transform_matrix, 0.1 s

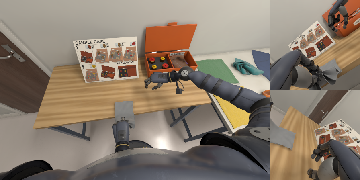R 472 -158 965, 11 29 -95, 33 89 31, 27, tips 15 26 124, 23 68 125, 6 68 126, -10 40 66, -22 39 59. L 280 22 936, 55 -1 -83, -83 2 -55, 0, tips 15 -37 125, 25 -49 125, 6 -50 126, -10 -43 56, -22 -42 51. Base. Head -8 58. Camera 118 -9 1526, 52 -7 -85, -14 -99 0
right matrix: -0.938 0.328 0.111 0.472 0.347 0.894 0.285 -0.158 -0.005 0.306 -0.952 0.965; gripper: 0.027; thumb: 0.015 0.026 0.124; index: 0.023 0.068 0.125; middle: 0.006 0.068 0.126; ring: -0.010 0.040 0.066; little: -0.022 0.039 0.059
left matrix: -0.019 -0.832 0.555 0.280 -1.000 0.016 -0.011 0.022 0.000 -0.555 -0.832 0.936; gripper: 0.000; thumb: 0.015 -0.037 0.125; index: 0.025 -0.049 0.125; middle: 0.006 -0.050 0.126; ring: -0.010 -0.043 0.056; little: -0.022 -0.042 0.051
base: 0.000 0.000 0.000
head: -0.139 1.013

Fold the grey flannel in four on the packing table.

right matrix: -0.938 0.329 0.110 0.473 0.347 0.894 0.286 -0.158 -0.005 0.306 -0.952 0.965; thumb: 0.015 0.026 0.125; index: 0.024 0.068 0.125; ring: -0.010 0.041 0.066; little: -0.021 0.039 0.059
left matrix: -0.019 -0.894 0.448 0.298 -1.000 0.016 -0.011 0.021 0.003 -0.448 -0.894 0.944; thumb: 0.021 -0.082 0.099; index: 0.016 -0.028 0.114; middle: 0.004 -0.028 0.111; ring: -0.011 -0.042 0.056; little: -0.021 -0.041 0.051
